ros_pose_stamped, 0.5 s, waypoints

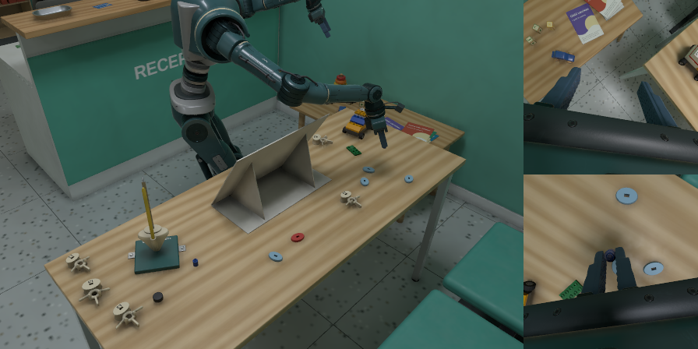R 592 -443 130, 34 -12 -93, -31 -95 1, 14. L 618 260 305, 49 -20 -85, -37 -93 1, 78. Base. Camera -164 -1688 1006, 19 78 -59, 97 -23 0
right_pose: {position: {x: 0.5921, y: -0.4431, z: 0.1303}, orientation: {x: 0.971, y: -0.156, z: 0.180, w: 0.033}}
right_gripper: {position: 0.0144}
left_pose: {position: {x: 0.6180, y: 0.2601, z: 0.3047}, orientation: {x: 0.944, y: -0.179, z: 0.270, w: 0.054}}
left_gripper: {position: 0.0784}
base: {forward: 0.0000, left: 0.0000, turn_left: 0.000}

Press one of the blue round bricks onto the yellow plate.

right_pose: {position: {x: 0.6343, y: -0.2503, z: 0.1338}, orientation: {x: 0.983, y: -0.003, z: 0.183, w: 0.002}}
right_gripper: {position: 0.0007}
left_pose: {position: {x: 0.6179, y: 0.2601, z: 0.3051}, orientation: {x: 0.944, y: -0.179, z: 0.271, w: 0.054}}
base: {forward: -0.0001, left: 0.0000, turn_left: 0.000}
